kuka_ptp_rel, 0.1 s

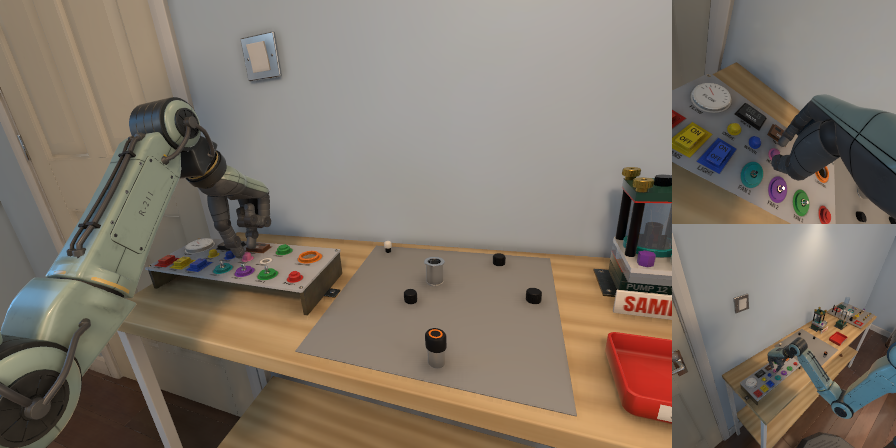R joints -32 6 124 -4 -94 5, 493 264 79, -1 -1 -100, 91 42 -2, 8, tips 19 37 148, 22 74 150, 8 54 76, -13 51 67. Torso joints 588. Camera 244 -344 333, 57 74 -35, 76 -64 -12

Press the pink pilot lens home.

PTP_REL {A1 -0.10, A2 -1.20, A3 1.67, A4 -0.05, A5 -0.24, A6 0.07}
GRIP(8.7)
SET_index({index_x -0.9, index_y 1.1, index_z 0.0})
SET_middle({middle_x 0.0, middle_y -0.5, middle_z 2.5})
SET_ring({ring_x 0.0, ring_y -1.5, ring_z 3.5})
